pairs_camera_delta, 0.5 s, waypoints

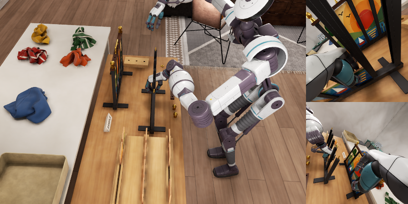R 10 -525 2085, -15 81 57, -64 36 -68, 41, tips 21 27 153, 30 88 155, 6 88 154. L 4 -83 2053, -9 73 68, 100 8 4, 12, tips 21 -41 153, 30 -73 155, 6 -74 155. Base. Camera 1453, 4 -74 -67

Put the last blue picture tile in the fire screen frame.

R: position x=+0 y=+0 z=+0 rotation rx=+0.2 ry=+0.2 rz=+0.0 grip=+1 thumb thumb_x=+0 thumb_y=+1 thumb_z=+0 index index_x=+0 index_y=+0 index_z=+0 middle middle_x=+0 middle_y=+0 middle_z=+1 | L: position x=+1 y=-16 z=-15 grip=+11 thumb thumb_x=+0 thumb_y=+5 thumb_z=+0 index index_x=+0 index_y=-7 index_z=+0 middle middle_x=+0 middle_y=-6 middle_z=+0 | base forward=+0 left=+0 turn_left=+0.0
